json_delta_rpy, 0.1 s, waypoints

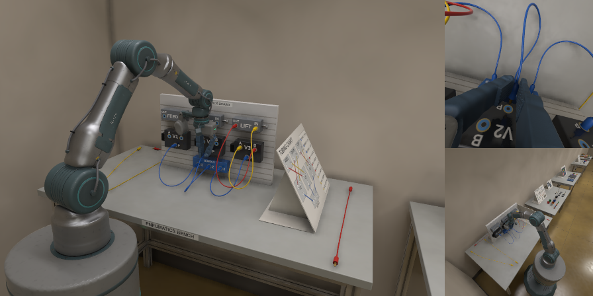R 629 -52 127, 11 1 -99, -6 100 1, 11. Base. Camera -523 -722 593, 85 43 -31, 46 -89 3

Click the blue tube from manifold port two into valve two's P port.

{"arm": {"position": {"x": 8.0, "y": 1.9, "z": -2.0}, "rotation": {"roll": 0.0, "pitch": 0.1, "yaw": -0.2}, "grip": 0.08}, "base": {"forward": 0.2, "left": 1.0, "turn_left": 0.0}}
